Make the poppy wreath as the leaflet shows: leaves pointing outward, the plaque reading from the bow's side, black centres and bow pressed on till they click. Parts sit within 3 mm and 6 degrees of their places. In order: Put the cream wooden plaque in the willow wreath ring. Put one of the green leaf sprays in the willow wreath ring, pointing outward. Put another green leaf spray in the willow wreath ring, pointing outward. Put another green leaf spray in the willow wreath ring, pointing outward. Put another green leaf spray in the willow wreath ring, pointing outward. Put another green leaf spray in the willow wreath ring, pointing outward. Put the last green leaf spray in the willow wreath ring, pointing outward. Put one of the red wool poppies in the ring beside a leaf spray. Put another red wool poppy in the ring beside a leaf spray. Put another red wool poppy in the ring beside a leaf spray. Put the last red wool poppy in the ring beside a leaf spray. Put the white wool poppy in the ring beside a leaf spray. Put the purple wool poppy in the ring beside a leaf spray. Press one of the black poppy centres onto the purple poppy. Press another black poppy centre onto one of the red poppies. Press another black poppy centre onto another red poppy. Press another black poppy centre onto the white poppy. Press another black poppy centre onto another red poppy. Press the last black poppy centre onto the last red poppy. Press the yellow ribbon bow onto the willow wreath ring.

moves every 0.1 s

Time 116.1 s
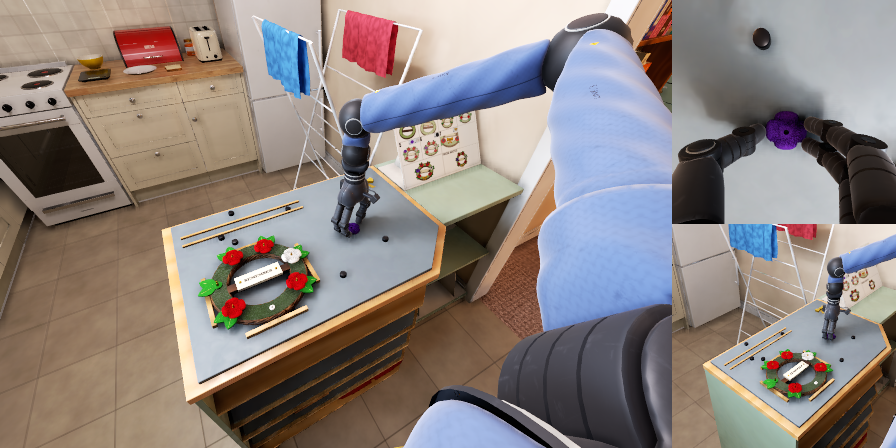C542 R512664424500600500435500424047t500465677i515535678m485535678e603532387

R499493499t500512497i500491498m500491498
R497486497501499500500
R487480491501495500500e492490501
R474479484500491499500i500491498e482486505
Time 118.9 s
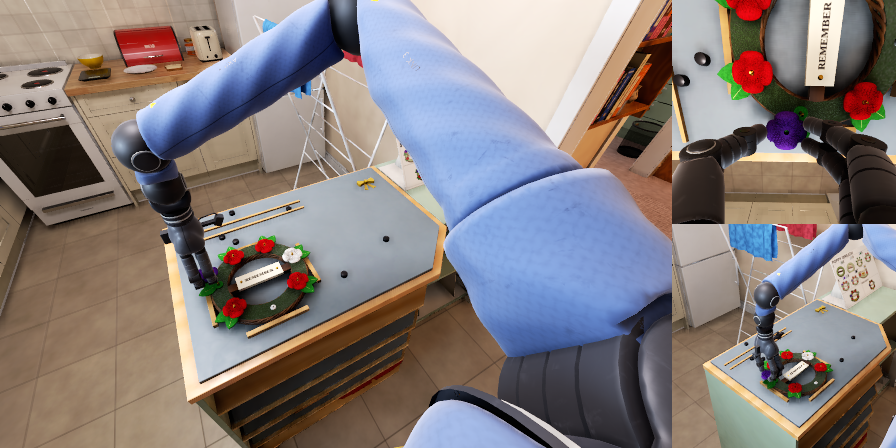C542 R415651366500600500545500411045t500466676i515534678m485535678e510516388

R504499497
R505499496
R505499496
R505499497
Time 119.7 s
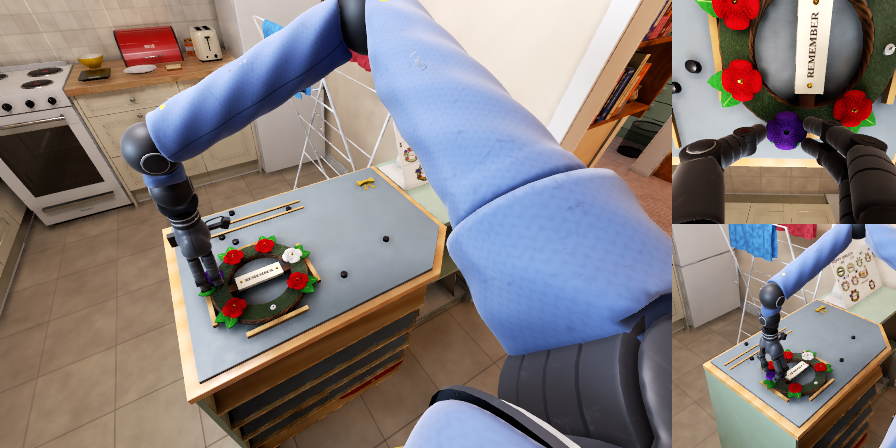C542 R420652364500600500545500411045t500466676i515534678m485535678e514517389

R505500497
R505500496
R504501496
R503502497
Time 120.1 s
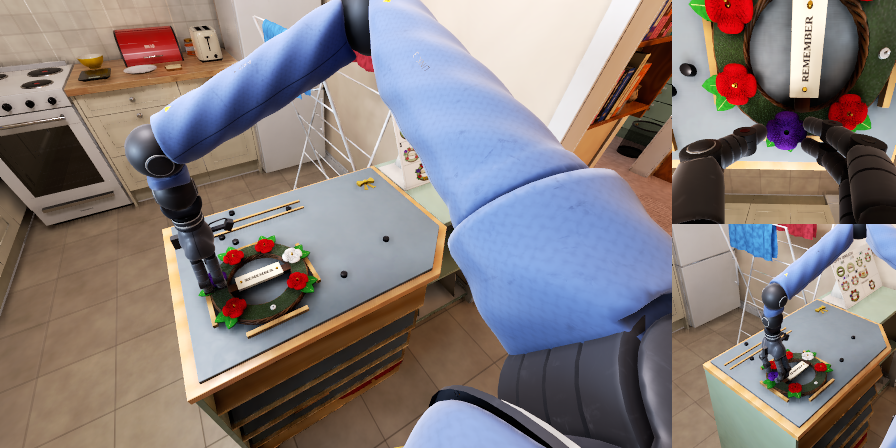C542 R422652363500600500545500411045t500466676i515534678m485535678e515517390

R501503498
R500504499
R500504499
R499504499
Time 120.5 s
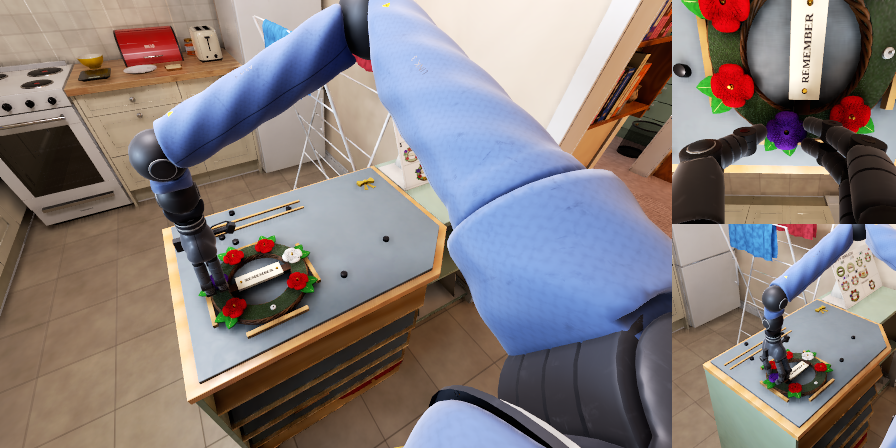C542 R422655363500600500545500411045t500466676i515534678m485535678e515519390

R499504499
R500504499
R500504499
R499503499
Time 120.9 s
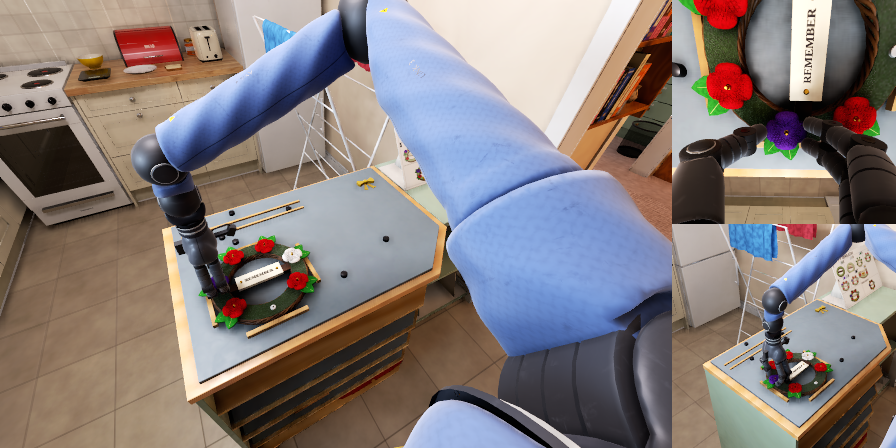C542 R422657363500600500545500411045t500466676i515534678m485535678e514520390

R499501498
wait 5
R500500499
hold
hold
Rt500506499i500495499m500495499
R500499498t500501500i500499500m500499500
R500498498t500499500i500501500m500501500
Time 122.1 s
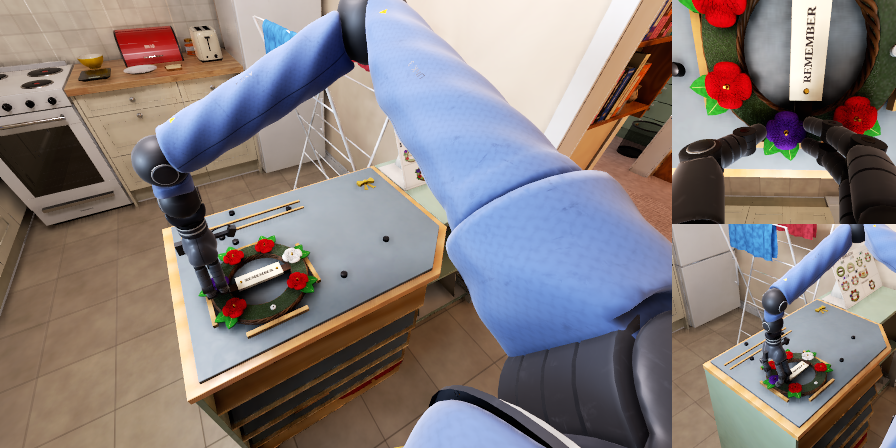C542 R422657363500600500545500411046t500466677i515534678m485535678e514521391

R500497499t500498500i500503500m500503500
R500491499t500497500i500504500m500504500e500494498
R500484499t500492500i500508500m500508500
R499476498t500489500i500509500m500509500
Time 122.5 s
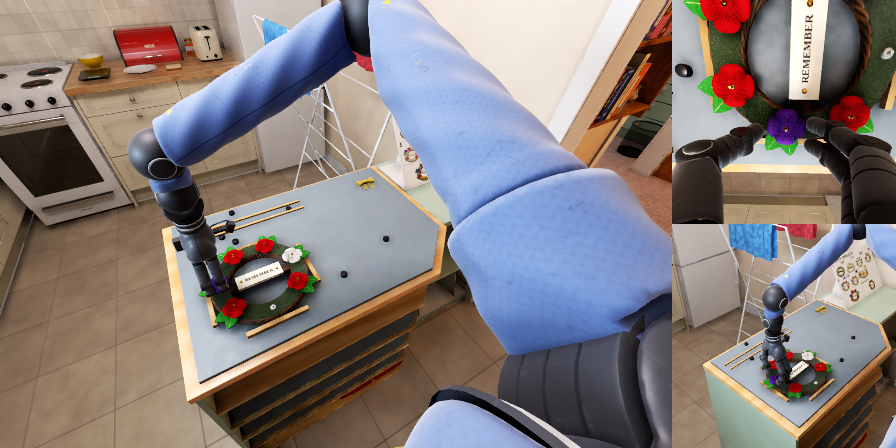C542 R422654363500600500545500411054t500462677i515538678m485539678e515517390

R499472498m500507500
R500476499
R500484500
R500492499
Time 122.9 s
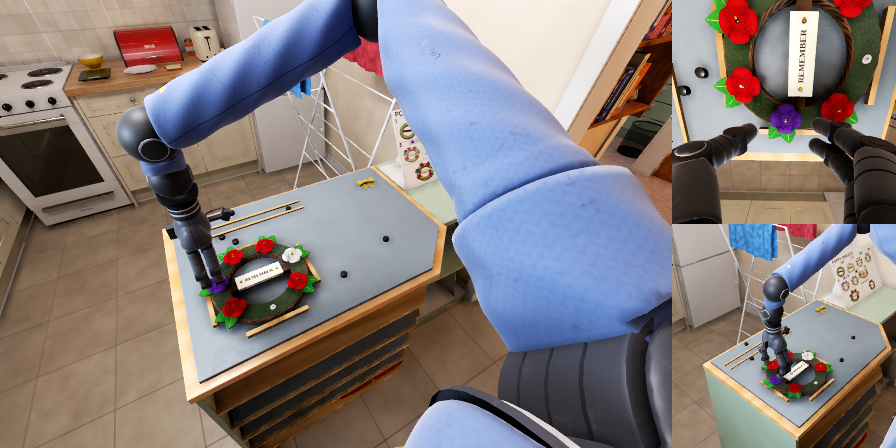C542 R422644363500600500545500411069t500453677i515545678m485545678e517512389

hold
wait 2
Rt500493502i500507502m500507502
Rt500479504i500520504m500521504
Rt500468503i500536502m500536502
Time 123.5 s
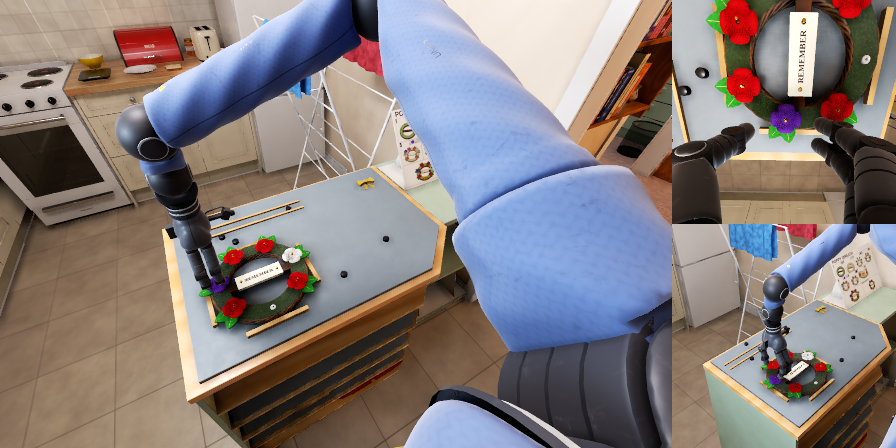C542 R422644363500600500545500411076t500449678i515549679m485549679e517512389

Rt500466499i500536499m500536499
Ri500524497m500525496
Rt500485496i500513497m500512497
Rt500491497m500505498
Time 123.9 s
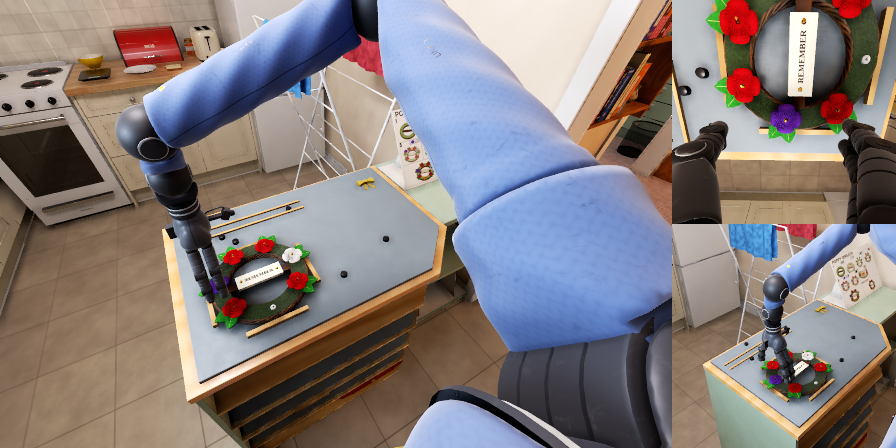C542 R422644363500600500545500411152t500412678i515588679m485588679e517512389

Rt500495498
Rt500503499i500497499m500497499
R499498501500497500500t500513500i500488500m500488500
R499497505500493500500
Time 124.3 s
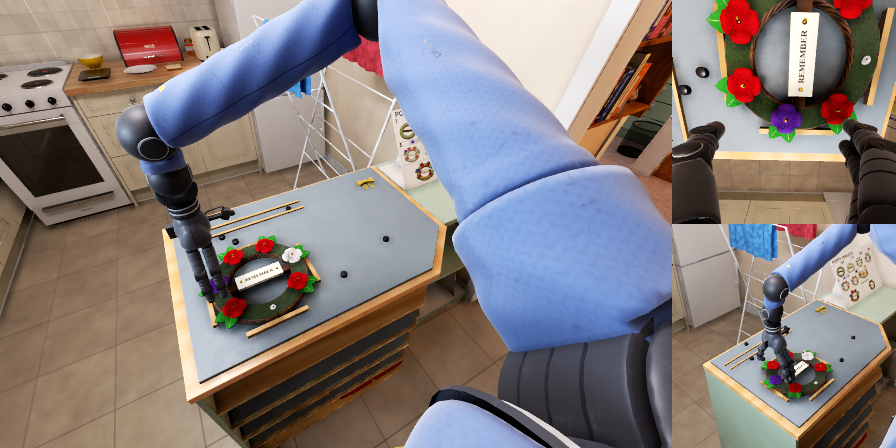C542 R422644363500600500547500412150t500413677i515585679m485585678e517511389

R499496511500488500500t500511500i500489500m500489500e500494498
R499496516501483500500t500508500i500490500m500489500
R499497520501477500500t500507500i500490500m500489500
R499498523500474500500t500506500i500490500m500489500
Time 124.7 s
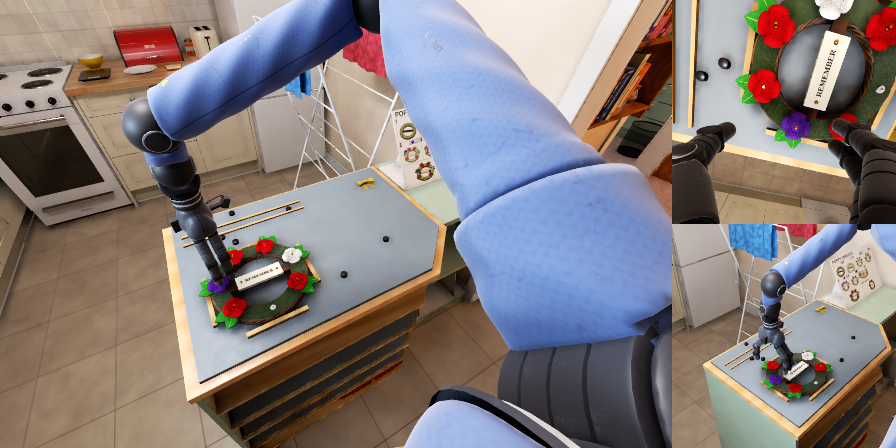C542 R422643370500600500568500427123t500426677i515571679m485571678e518508388

R499499526500472500500t500506500i500490500m500489500
R499500526501472500500t500507500i500489500m500489500
R499501526501472500500t500507500i500489500m500489500e496493496
R499501525501472500500t500508500i500489500m500489500
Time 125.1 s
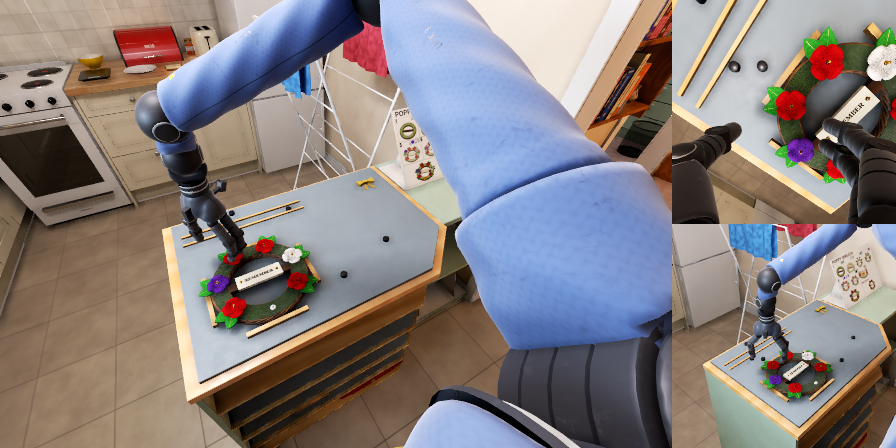C542 R421643381500600500590500457105t500432677i515561679m485559678e518505386

R499503526501472500500t500508500i500489500m500489500
R499506527500472500500t500509499i500489496m500488494e498509503
R499509527500472500500t500509499i500488491m500488489e500518507
R499513527501472500500t500509500i500488486m500487483e497518506
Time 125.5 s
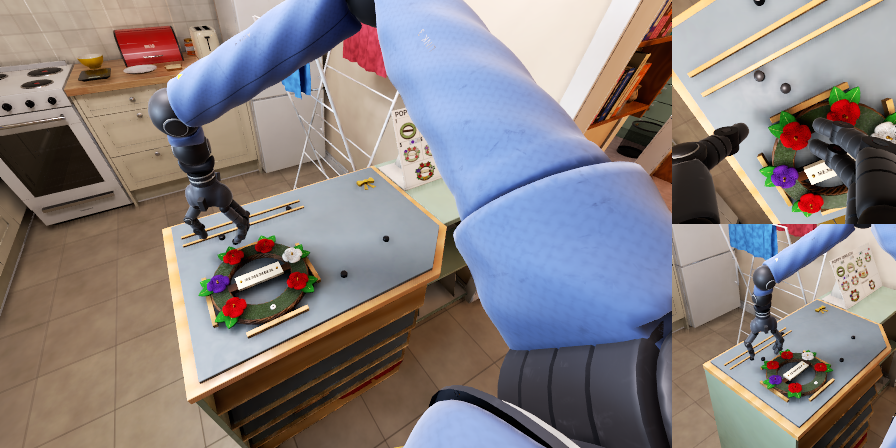C542 R420646395501600499600499505077t500443676i515544675m485542673e517507387

R499520526501473500500t500510499i500488485m500489487e496523507
R499525524501475501500t500512491i500489490m500490492e496528508
R499527517501482501500t500512487i500491495m500497497e498531509
R500524510501490500500t500512484i500498498m500496499e499532509
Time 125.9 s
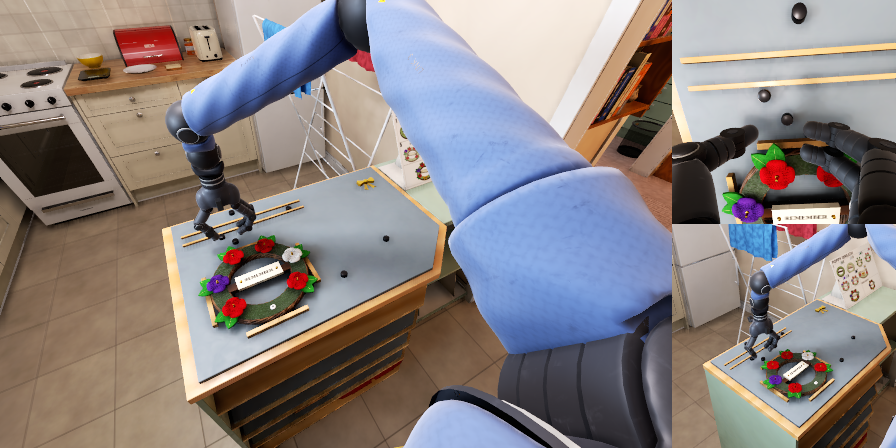C542 R420657405500600499592500540050t500458669i515530661m485530660e515518390

R500516504501496500500t500511490i500497500m500497500e499523506
R500509501t500509494
R499503498t500503502i500499500m500499500
Rt500497504i500497499m500498499
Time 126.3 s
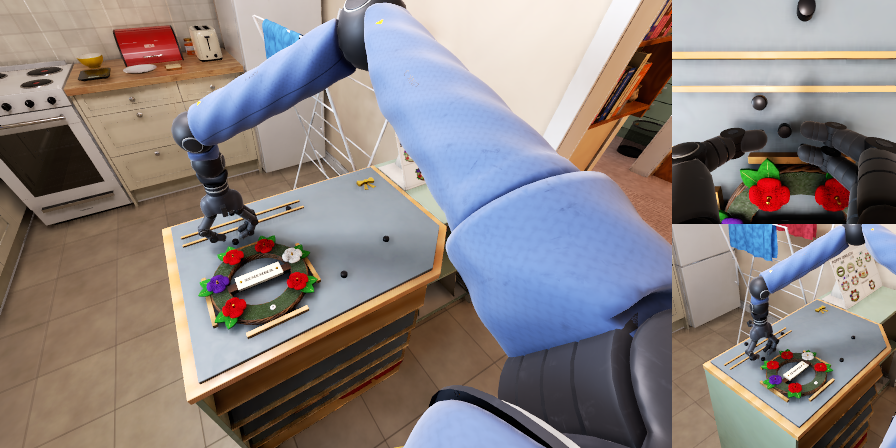C542 R420663406500600499590500544036t500469658i515528660m485528660e515523391

Rt500498500i500499500m500499500
Rt500504497
R500498499500499500500t500505497m500501500
Ri500498500m500499500
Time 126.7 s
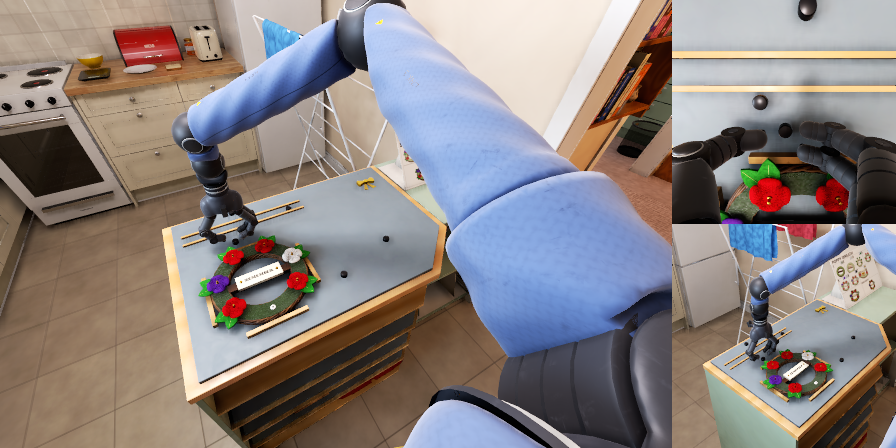C542 R420663406500600500590500544034t500470659i515527660m485527660e515523391

R500503499t500505500i500495500m500495500
R500509499i500495500m500495500
R499512499t500504500i500495500m500495500
R499511499t500503500i500495500m500495500
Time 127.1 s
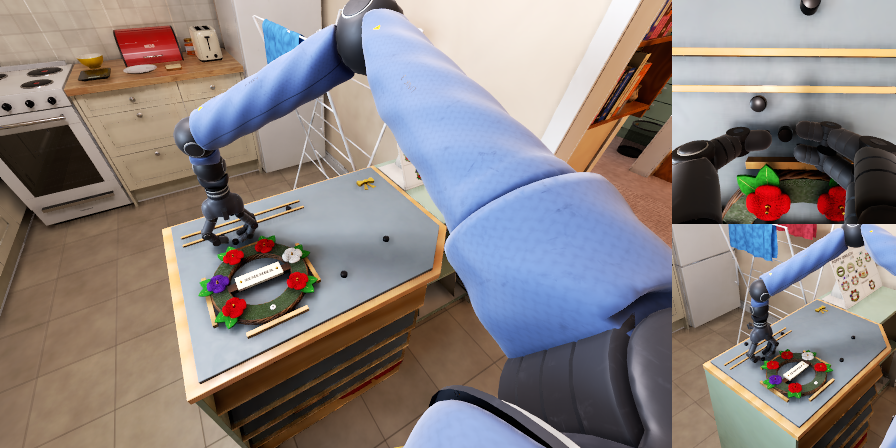C542 R420666406500600499590500544025t500474659i515522660m485523660e514526392

R500507499t500503500i500495500m500495500
Rt500503500i500495500m500495500
R500499498t500504500i500495500m500495500
R500499498t500504500i500495500m500495500
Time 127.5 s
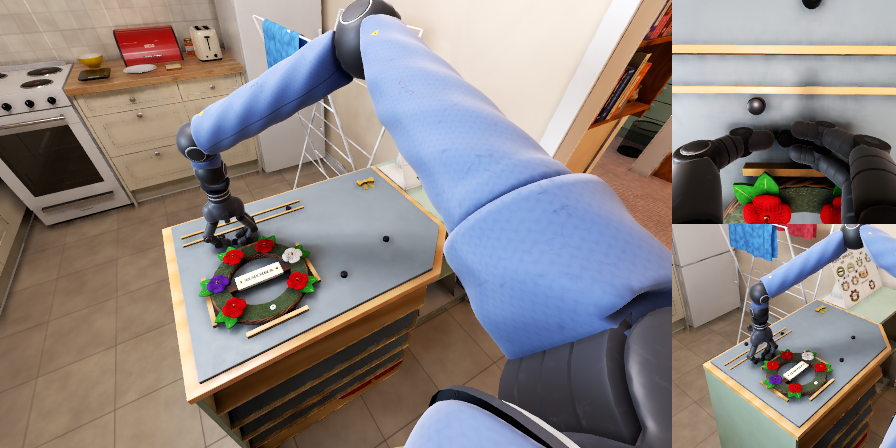C542 R420668406500600500590500544016t500478659i515517660m485517660e514527392

Rt500504500i500495500m500495500
Rt500505499i500495500m500495500
Rt500505499i500495500m500495500
Rt500501499i500499499m500500499
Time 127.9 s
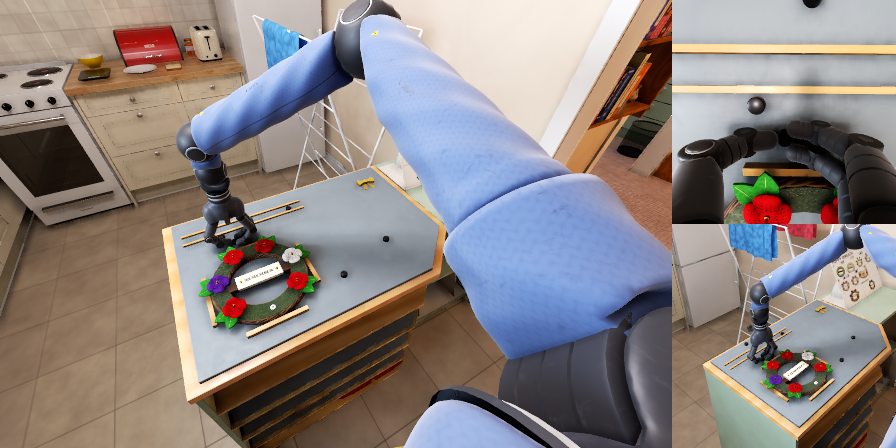C542 R420668406500600500590500544008t500482659i515512661m485513660e514527392

Rt500504497i500497497m500497497
R500494499t500507495i500494496m500494496
R500487499t500509495i500493496m500493496
R500477491
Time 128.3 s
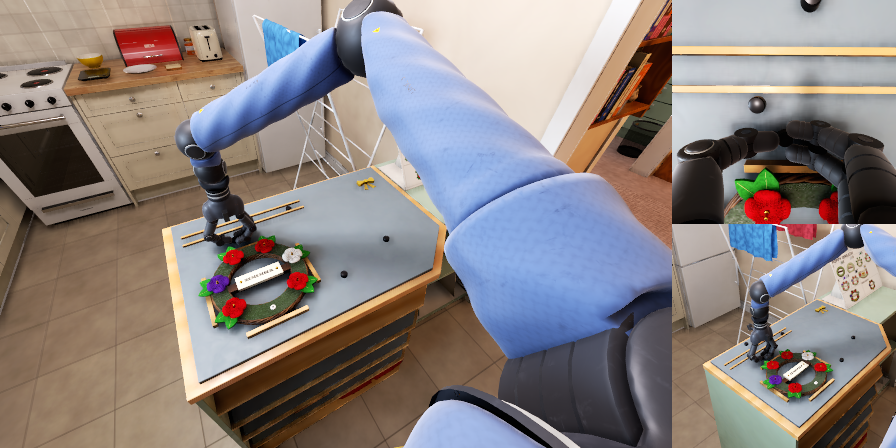C542 R420666406500600500590500544006t500483657i515512660m485513660e515526392

R501470480501500499500i500492496m500492496
R502471463501500498500
R504478446501500497500
R505487437501500497500e494487495
